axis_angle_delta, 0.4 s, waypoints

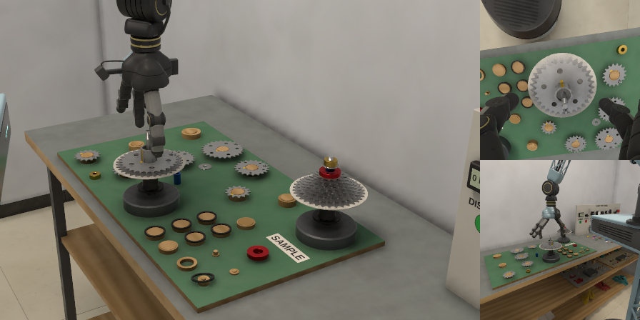R 431 357 190, -2 2 -100, -12 99 2, 126, tips 0 -77 176, 30 122 159, 0 73 178, -30 125 157. Camera 300 -976 740, 22 88 -42, 97 -24 1

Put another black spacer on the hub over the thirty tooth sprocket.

position: -0.2 -3.8 1.1; rotation: 0.00 -0.02 1.00 20.1; gripper: 10.0; thumb: 0.0 1.1 -0.1; index: 0.0 0.2 -0.2; middle: 0.0 -1.7 0.0; ring: 0.0 0.0 0.0
